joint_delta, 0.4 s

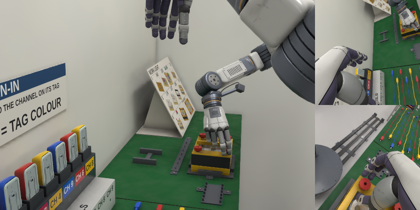R joints 43 56 -73 110 96 -63 -55, 340 -162 91, -21 -4 -98, -17 99 0, 35, tips 15 22 125, 24 71 125, 7 72 125, -10 40 64, -21 39 59. L joints 77 68 -41 111 112 -91 -17, 440 270 479, 0 0 -100, -42 91 0, 96, tips 15 12 123, 21 -106 124, 4 -106 125, -13 -107 122, -28 -104 102. Torso joints 761. Base. Camera 307 1038 538, 20 -95 -25, -98 -22 2

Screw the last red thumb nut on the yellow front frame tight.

R515481492488508459434501t500500500i500501500m500501500r500500501l500500501 L500500500499500500500500 B500500500
